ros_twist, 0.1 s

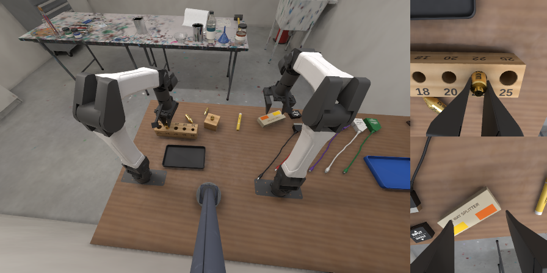R 395 -296 922, 3 -1 -100, -7 100 -1, 75. L 304 236 877, -1 1 -100, 19 98 1, 21. Camera -91 6 1431, 53 5 -85, 9 -100 0

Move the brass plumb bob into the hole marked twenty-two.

right_twist: {linear: {x: 0.000, y: 0.000, z: 0.000}, angular: {x: 0.00, y: 0.00, z: 0.00}}
right_gripper: {position: 0.075}
left_twist: {linear: {x: 0.000, y: 0.000, z: -0.015}, angular: {x: 0.01, y: 0.03, z: 0.00}}
left_gripper: {position: 0.011}
